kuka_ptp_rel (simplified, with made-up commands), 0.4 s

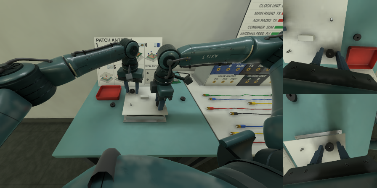R joints 114 50 -107 124 -76 83 -9, 364 -181 876, 0 0 -100, -98 19 0, 43. L joints 95 -4 -88 63 93 -94 -139, 487 -83 875, 0 0 -100, 45 89 0, 40. Torso joints 258. Base. Head -16 42. Camera 110 -23 1193, 71 -21 -67, -28 -96 0

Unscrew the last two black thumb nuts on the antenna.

R: PTP_REL {A1 0.01, A2 0.03, A3 0.04, A4 0.15, A5 -0.14, A6 0.00, A7 -0.31}
R: GRIP(17.7)
L: PTP_REL {A1 0.03, A2 0.05, A3 -0.04, A4 0.01, A5 -0.02, A6 -0.06, A7 -0.01}
L: GRIP(18.9)
